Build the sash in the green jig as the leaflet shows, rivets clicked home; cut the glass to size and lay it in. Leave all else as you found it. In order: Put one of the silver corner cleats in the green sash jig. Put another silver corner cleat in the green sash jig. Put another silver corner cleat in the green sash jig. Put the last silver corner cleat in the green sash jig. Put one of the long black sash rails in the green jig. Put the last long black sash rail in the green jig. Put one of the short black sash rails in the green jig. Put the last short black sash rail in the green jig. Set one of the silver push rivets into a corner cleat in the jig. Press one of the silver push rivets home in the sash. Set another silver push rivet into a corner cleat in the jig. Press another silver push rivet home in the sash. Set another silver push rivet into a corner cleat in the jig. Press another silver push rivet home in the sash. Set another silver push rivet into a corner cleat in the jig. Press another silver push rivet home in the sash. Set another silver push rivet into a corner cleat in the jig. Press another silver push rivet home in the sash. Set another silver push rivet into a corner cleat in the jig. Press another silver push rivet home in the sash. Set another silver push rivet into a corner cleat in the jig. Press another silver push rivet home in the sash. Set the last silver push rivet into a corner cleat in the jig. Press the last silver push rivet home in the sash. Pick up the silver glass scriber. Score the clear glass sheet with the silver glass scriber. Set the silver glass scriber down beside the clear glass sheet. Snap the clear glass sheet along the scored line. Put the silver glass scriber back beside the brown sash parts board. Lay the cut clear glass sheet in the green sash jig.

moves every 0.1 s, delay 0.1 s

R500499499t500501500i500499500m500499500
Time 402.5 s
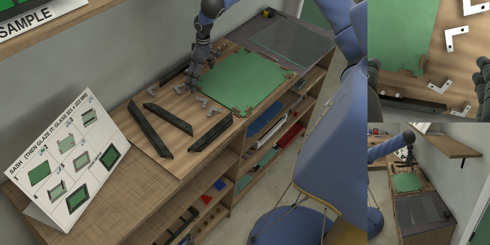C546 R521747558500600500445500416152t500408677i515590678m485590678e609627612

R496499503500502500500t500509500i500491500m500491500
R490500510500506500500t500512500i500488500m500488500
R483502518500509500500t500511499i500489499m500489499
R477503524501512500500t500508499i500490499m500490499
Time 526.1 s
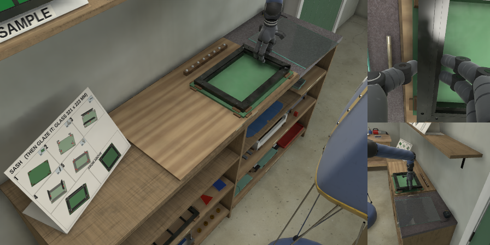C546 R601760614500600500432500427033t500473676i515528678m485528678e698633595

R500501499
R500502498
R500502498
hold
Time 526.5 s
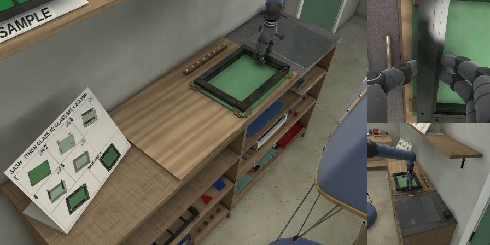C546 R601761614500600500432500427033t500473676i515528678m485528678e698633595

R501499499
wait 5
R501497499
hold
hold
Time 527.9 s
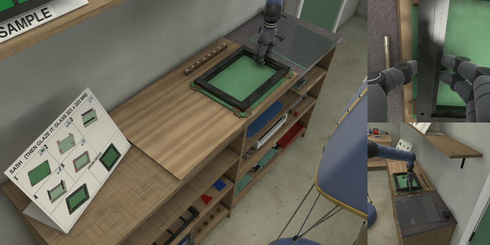C546 R601763614500600500432500427032t500473676i515528678m485528678e697634595

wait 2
Rt500512496i500490497m500490497
Rt500501500i500499500m500499500
Rt500499500i500501500m500501500
Rt500497500i500503500m500502500
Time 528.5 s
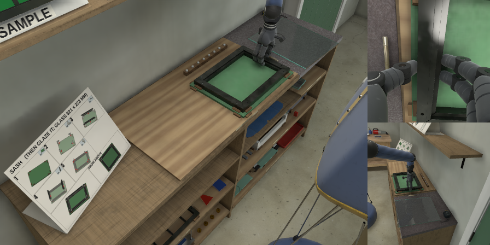C546 R601764614500600500432500427035t500472677i515529678m485529678e698634595

R500500499t500496500i500504500m500503500
Rt500492500i500507500m500507500
Ri500508501m500508501
Ri500508501m500508501
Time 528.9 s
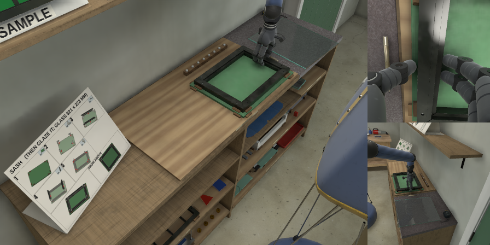C546 R601764614500600500432500427047t500464677i515534677m485534677e697634595

Ri500507501m500507501
Rm500506501
Ri500505501
Rm500504501
R500494498i500503501
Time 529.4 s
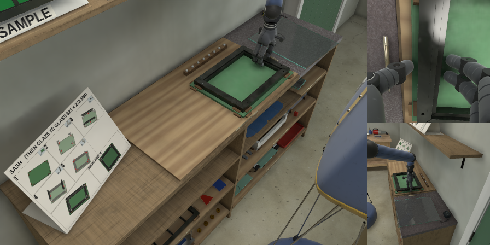C546 R601764614500600500432500427052t500463677i515538678m485538678e698634595

R500485498
R495475496500496500500i500497500m500497500
R486469493500490500500i500496500m500495500
R475475489500484500500i500496500e480491506
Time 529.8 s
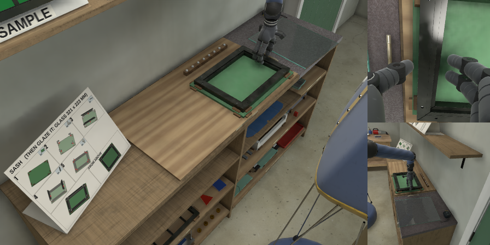C546 R599757614500600500436500424054t500463677i515539679m485539679e698632595

R464488485500478500500
R463497485500477499500
R469501487500481499500
R478500491500486500500
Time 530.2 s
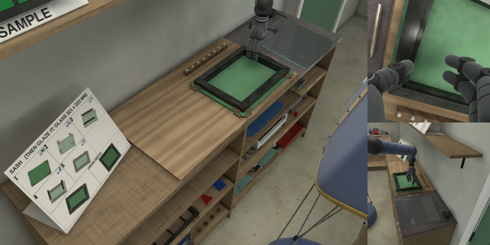C546 R585753608500600500462500407051t500463677i515536679m485536679e684630598

R487498494500491501500
R494498495500495501500
R498498497
hold
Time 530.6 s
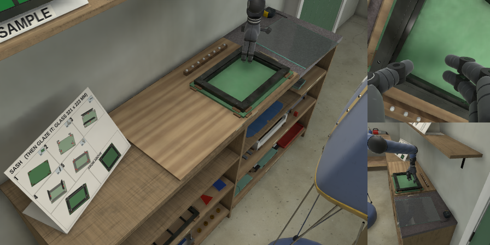C546 R580753607500600500474500404051t500463677i515536679m485536679e681630598

hold
hold
Rt500497501i500502500m500502500
Rt500484504i500515503m500515503
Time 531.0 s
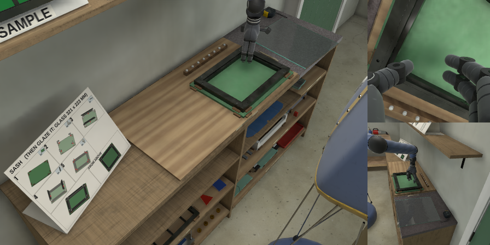C546 R579753607500600500474499403051t500462677i515536679m485536679e680630598

Rt500469505i500529504m500529504
Rt500456500i500545500m500545500
Rt500464497i500540496m500540496
hold
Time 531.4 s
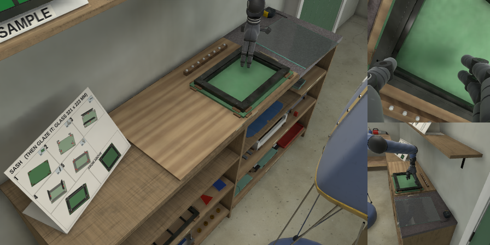C546 R579753607500600500474499404139t500419680i515580681m485580681e680630598

Rt500488496
hold
hold
R492499495500494500500t500508500i500491500m500492500
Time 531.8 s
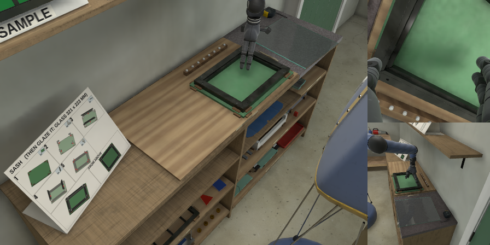C546 R579753607500600500474499404152t500408676i515590678m485590678e680630598

R483499492500489500500t500513500i500488500m500488500
R478499491501487499500t500513500i500489500m500489500
R478499490501486500500t500509500i500489500m500489500
R478499490500486500500t500507500i500489500m500489500
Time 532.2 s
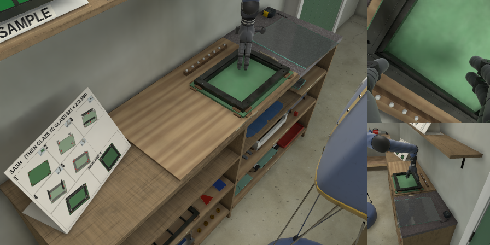C546 R571753603500600500493500400131t500422677i515576678m485576678e671630599

R479499491500486500500t500506500i500489500m500489500e476497501
R479499491500486500500t500506500i500489500m500489500
R478499490500486500500t500507500i500489500m500489500
R478499490500486500500t500507500i500489500m500489500
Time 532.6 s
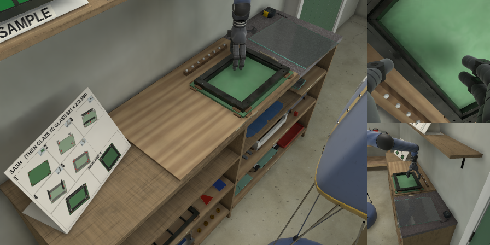C546 R561754600501600499514499401109t500430677i515562678m485562678e661629599

R479499491500487501500t500508500i500489500m500489500
R479499490500487501500t500509500i500489500m500489500
R479499490501486500500t500509500i500488495m500488495
R478499491501486500500t500509500i500488490m500488490
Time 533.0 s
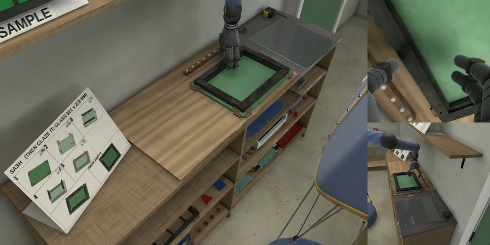C546 R551754597500600500535500406084t500441677i515547677m485547677e651629599

R478499491500486500500t500509499i500487483m500487483
R479499490500486500500t500509499i500489487m500489487
R479499490500486501500t500512491i500490492m500490492e478497496
R479499491500487501500t500512487i500490498m500490498e477497496
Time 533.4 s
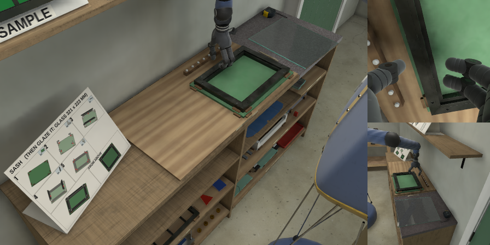C546 R542754593500600499552499415060t500451676i515533661m485533661e643629598

R478498491500487500500t500512484i500493499m500493499
R478499490501486500500t500511490i500495500m500495500
R480502490501486500500t500508495i500495500m500495500
R479499490500486500500t500506499
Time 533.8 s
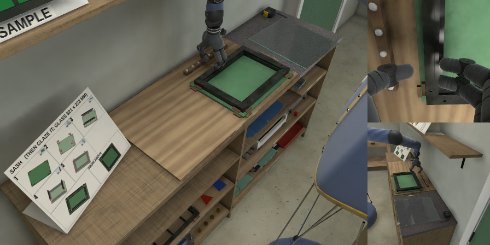C546 R533755590501600500569500428035t500467659i515525660m485525660e633627596

R479499491500486500500t500505500
R479499491500487501500t500506500
R479499491500487501500t500503499i500499499m500499499
R479499491501486500500t500505498i500496498m500496498
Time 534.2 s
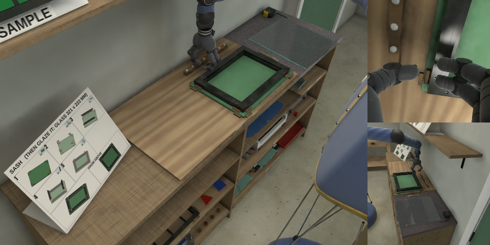C546 R522755587500600499584499446024t500474658i515521660m485521660e621627593

R479499490501486500500t500501500i500499500m500499500
R483499492500490500500t500504499i500497499m500497499
R488499494500493501500t500501501i500502501m500502501
R495498497500496501500
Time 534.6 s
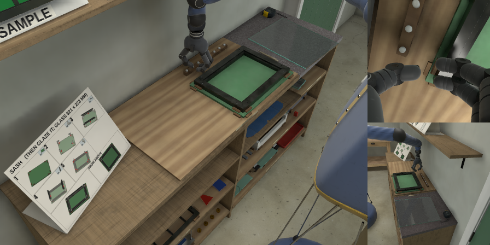C546 R515756584501600500591499459019t500477657i515519659m485519659e614626590

hold
hold
hold
R493500504
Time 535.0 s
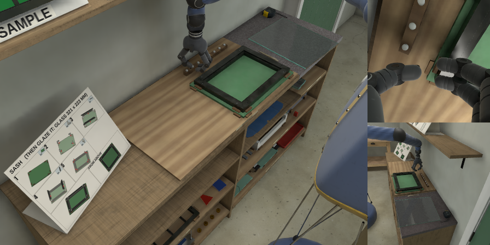C546 R514755584500600499592500462021t500477658i515521660m485521660e613626590

R486502510
R483504514e481504492
R483504515
R486503511
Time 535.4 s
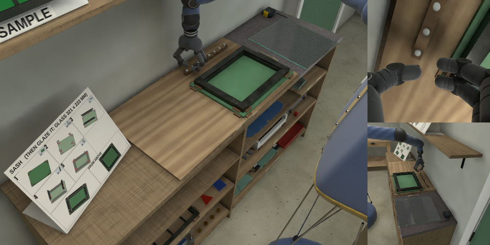C546 R507758590500600499592499462021t500477658i515521660m485521660e606628587

R492504507
hold
R500499499
hold
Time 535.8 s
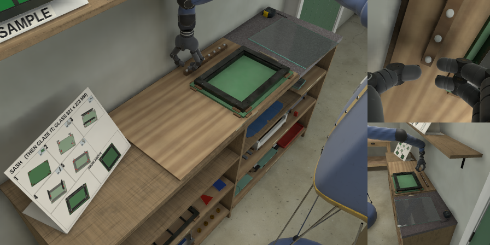C546 R505759592500600499592499462021t500477658i515521660m485521660e604629586

hold
R500506498
R499513498501500500500
R500514498
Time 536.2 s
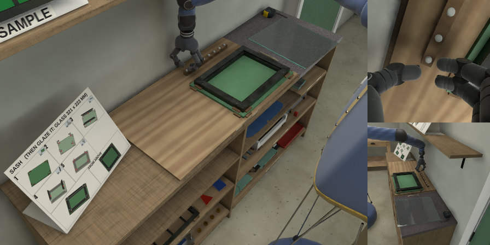C546 R505762592500600500592500462021t500477658i515521660m485521660e604629586

R501510498
R501508499
R501505499
hold
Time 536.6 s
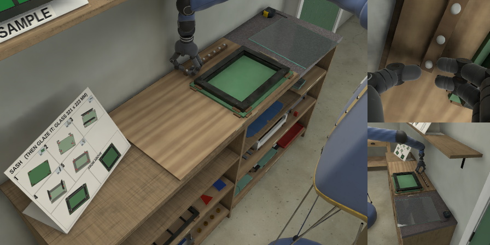C546 R504767592500600500592500462021t500477658i515521660m485521660e602633585

R500499498
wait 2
Rt500505500i500496500m500495500
hold
Ri500496500m500495500
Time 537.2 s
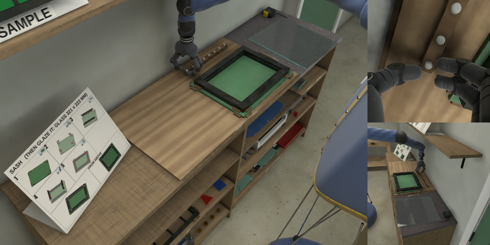C546 R504767592500600500592500462015t500481658i515518659m485518660e602633585

Rt500503500i500496500m500495500
Rt500503500i500496500m500495500
Rt500503500i500496500m500495500
Rt500504500i500496500m500495500
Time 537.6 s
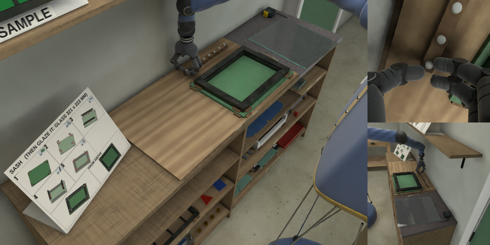C546 R504767592500600500592500462008t500483658i515515660m485513660e602633585

Rt500504500i500496500m500495500
Rt500504500i500496500m500496500
Rt500499500i500500501m500500499
Rt500500499i500499499m500501499
R501500499
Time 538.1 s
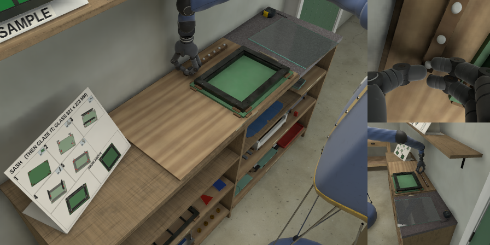C546 R504767592500600500592500462002t500485659i515512660m485508660e602633585

Rt500502499m500499500
R501498499t500502500i500499500
hold
R501497499
R500493499
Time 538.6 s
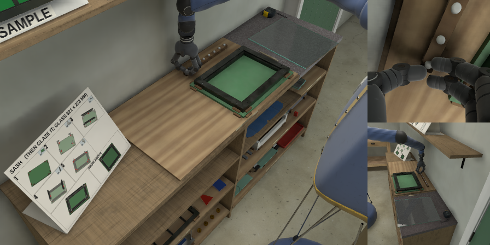C546 R504767592500600500592500462002t500486659i515512660m485508659e602633585

R500487499
R502479497
R505472493
R514474484
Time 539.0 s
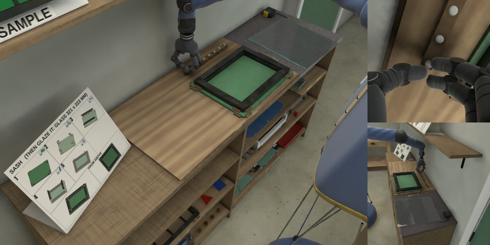C546 R505762592500600500592500462002t500486659i515513660m485507659e604630586

R526484471e522491510
R534494465e524495510
R532497466
R524501474
